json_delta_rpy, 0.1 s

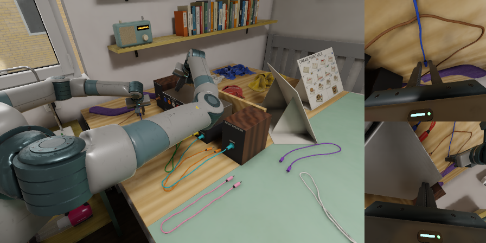R 862 -105 178, 35 56 -75, -29 82 49, 1. L 795 129 19, 45 36 -82, -62 79 0, 24. Base. Camera -64 -543 595, 77 35 -53, 38 -92 -7

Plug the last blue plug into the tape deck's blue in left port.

{"right": {"grip": 0.05}, "left": {"position": {"x": 0.5, "y": -0.1, "z": -0.5}, "grip": 0.00}}
